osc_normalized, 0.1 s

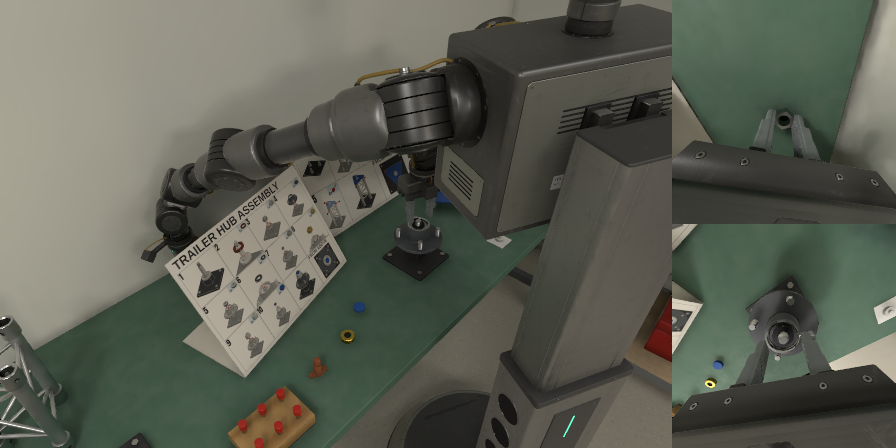R 344 80 149, 0 0 -100, 10 -100 0, 45. L 469 665 19, 0 0 -100, 97 23 0, 24. Base. Camera -504 556 885, 75 -22 -62, -32 -95 -4

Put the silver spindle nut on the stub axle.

[-0.001, 0.001, 0.002, 0.000, 0.000, 0.000, 0.18, 0.000, 0.000, 0.000, 0.000, 0.000, 0.000, 0.74, 0.000, 0.000, 0.000]
